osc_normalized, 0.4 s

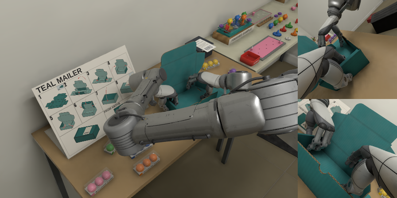R 575 -37 48, 39 13 -91, 86 30 41, 59, tips 13 15 134, 25 89 135, 7 90 136, -11 90 131. L 575 122 27, 3 -10 -99, 11 99 -9, 3, tips 18 -45 131, 26 -65 135, 7 -64 134, -11 -61 131. Base. Camera -121 698 916, 61 -41 -68, -56 -83 0

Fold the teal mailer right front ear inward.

[0.128, -0.051, 0.126, -0.004, 0.012, 0.015, -0.19, -0.003, -0.015, 0.000, 0.000, 0.000, 0.000, 0.000, 0.000, 0.000, 0.000, 0.000, 0.000, 0.000, -0.002, 0.000, 0.000, 0.000, 0.000, 1.00, 0.000, 0.000, 0.000, 0.000, 0.000, 0.000, 0.000, 0.000, 0.000, 0.000, 0.000, 0.000, 0.000, 0.000, 0.000]
